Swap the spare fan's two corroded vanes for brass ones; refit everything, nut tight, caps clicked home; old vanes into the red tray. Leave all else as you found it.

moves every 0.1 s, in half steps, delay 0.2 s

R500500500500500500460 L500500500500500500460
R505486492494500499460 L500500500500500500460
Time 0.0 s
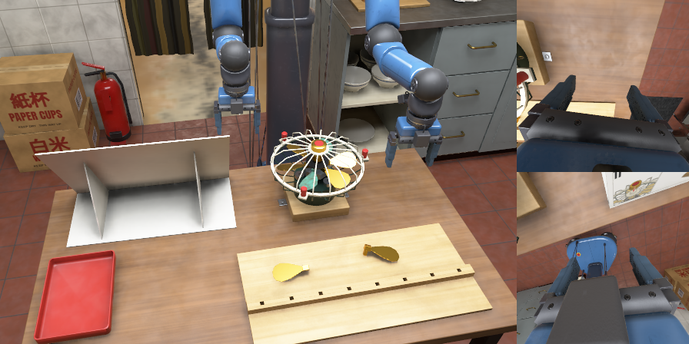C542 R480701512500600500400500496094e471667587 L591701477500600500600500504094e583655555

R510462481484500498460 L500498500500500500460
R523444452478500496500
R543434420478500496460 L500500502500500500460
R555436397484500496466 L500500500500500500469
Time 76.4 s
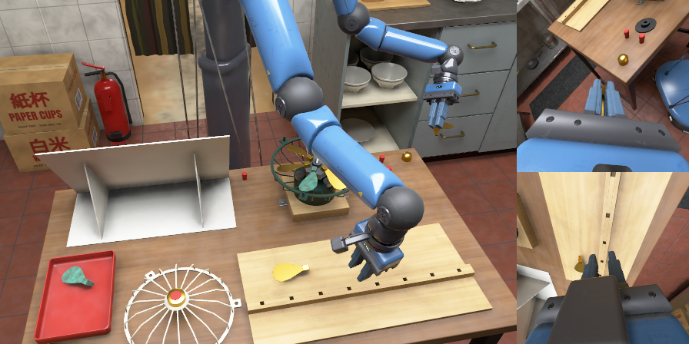C542 R547703394486598517545522413022e517637454 L625710529473557423435548559011e567654594

hold
R497480512496494500497
R492462527488486499500
R487458550485480500500
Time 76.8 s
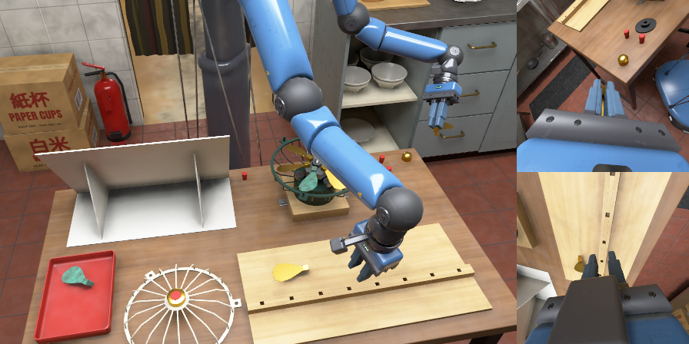C542 R547703395486598517545521414022e516639456 L625710529473557423435548559011e567654594

R482460567485478500500
R478462580483476501500
R477464591476474500500
R474466599471472500500
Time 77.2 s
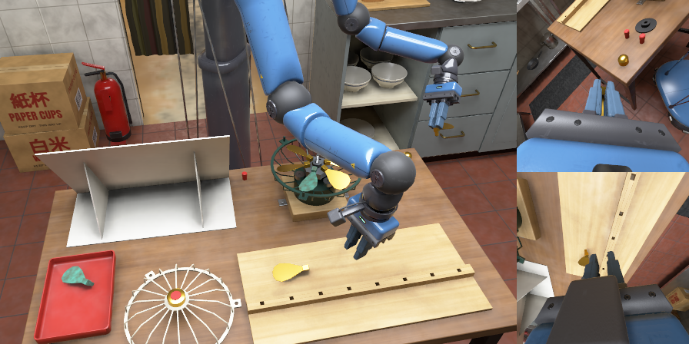C542 R544694406486599503558511419019e509651474 L625710529473557423435548559011e567654594

R472468609473468503500
R469470619476468506500
R467476622479468512500
R467482624481468517500
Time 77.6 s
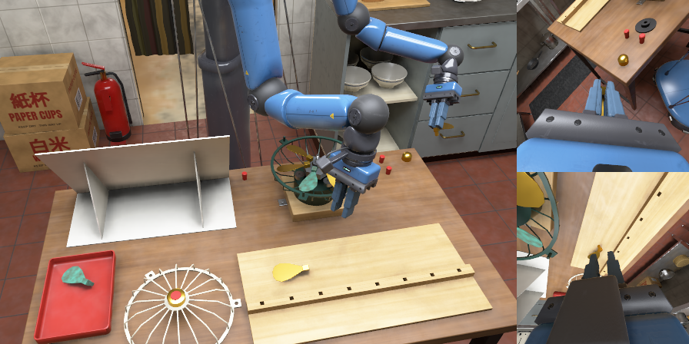C542 R538686428487597479575496434019e494659499 L625710529472557423435548559011e567654594

R469492617480468520500
R471500607479468518500
R477512582482474514500
R483524551488482512500
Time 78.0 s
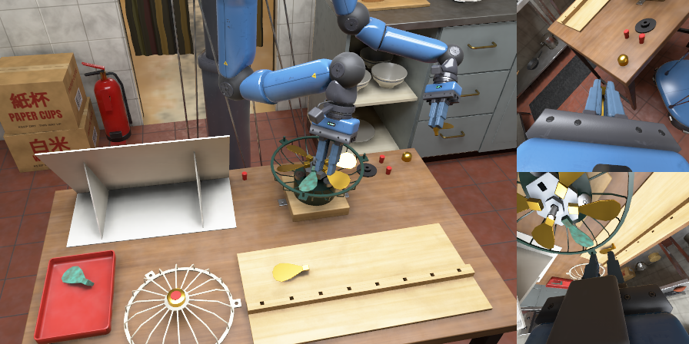C542 R532683455483590460589497454019e472658513 L625710529473557423435548559011e567654594

R492522526492490508500
hold
hold
hold
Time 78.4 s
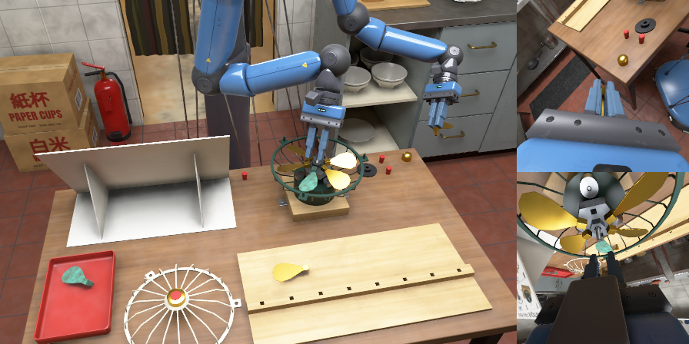C542 R529686465482585450594500466019e464656512 L625710529473557423435548559011e567654594

hold
R498500501500498500500
R498506501
R499524498
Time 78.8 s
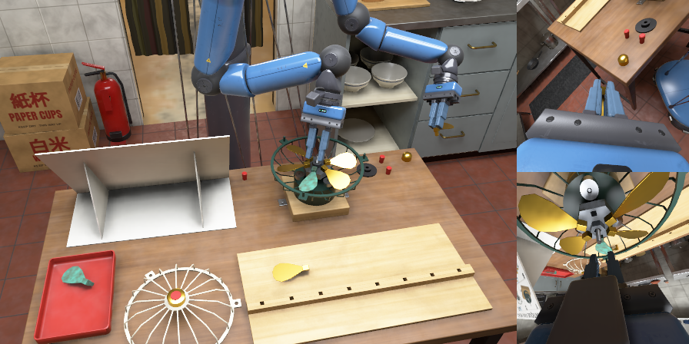C542 R529686465482585450594500466019e464656512 L625710529473557423435548559011e567654594

R500538496
R500538496
R500530500502500499481
hold
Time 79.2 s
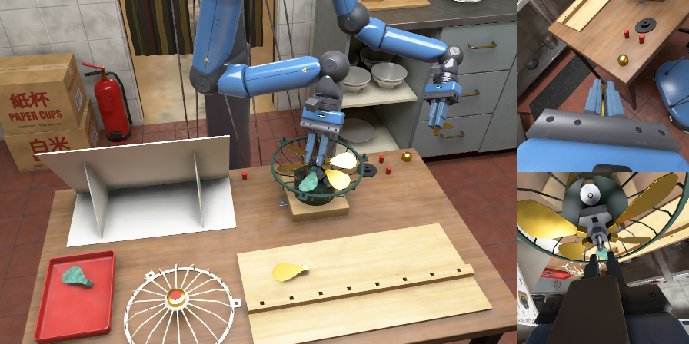C542 R529692464482585450594500466019e463656512 L625710529473557423435548559011e567654594

R498502501
hold
hold
hold
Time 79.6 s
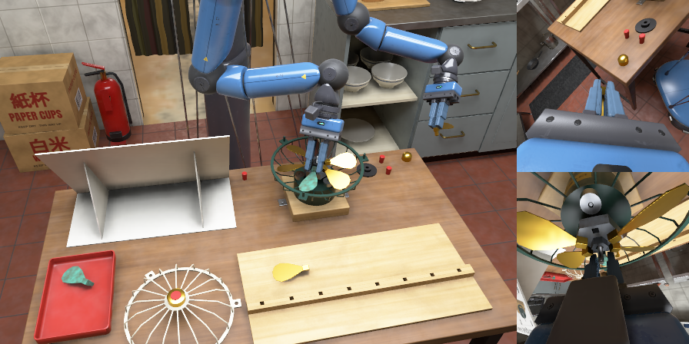C542 R529695464482585451594500466012e462656512 L625710529473557423435548559011e567654594

R500494500
R500480500
R500462500
R497452499
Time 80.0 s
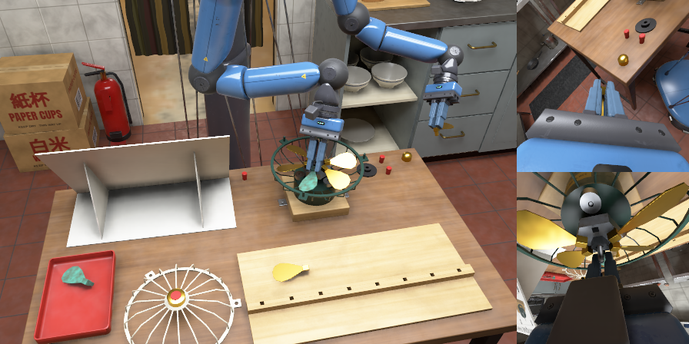C542 R529693464482585451594500466011e463656512 L625710529473557423435548559011e567654594

R487450490502502504500
R460454465505508507500
R435458441510510509500
R419464426513510510500
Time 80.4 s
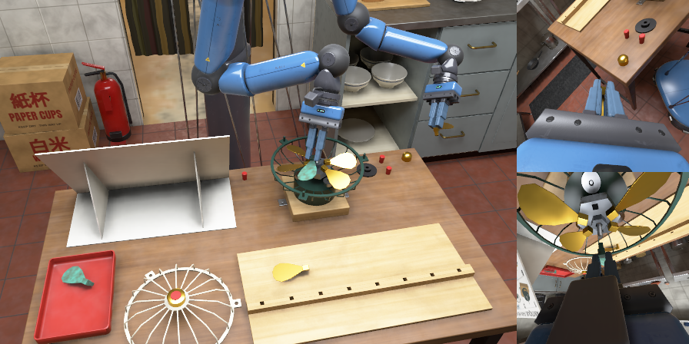C542 R525683461480586453593503464011e465656514 L625710529473557423435548559011e567654594

R411472423513510510500
R406478426512510508500
R406480430511510504500
R404484437510510498500
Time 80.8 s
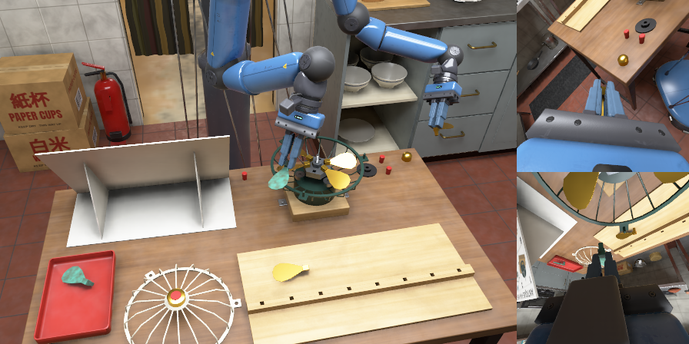C542 R506677444472589465590512458011e476658520 L625710529473557423435548559011e567654594

R402490443511508491500
R402494447510506487500
R405498453504508481500
R406500456502508475500
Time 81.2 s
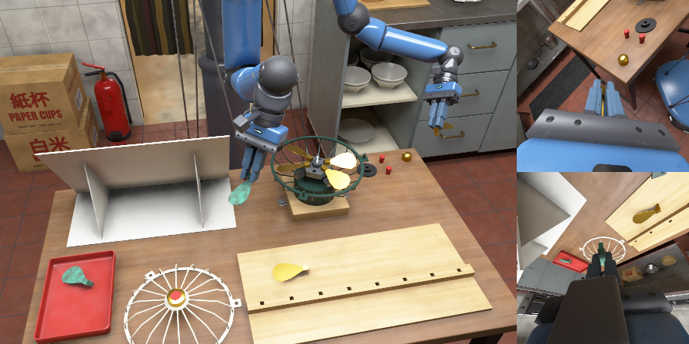C542 R485674432476594475588510454011e486659515 L625710529473557423435548559011e567654594

R397504456499508472500
R389510453498510470500
R384516451499512474500
R381522448503512477500
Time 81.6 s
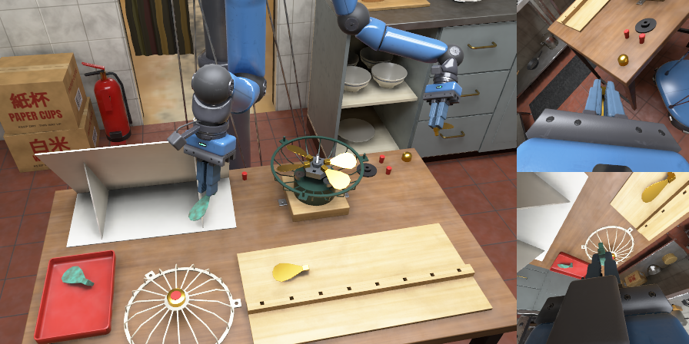C542 R462675422495597476585491448011e486659501 L625710529473557423435548559011e567654594

R383532447512514482500
R384542446524514489500
R396550448530512500500
R413554451532510508500
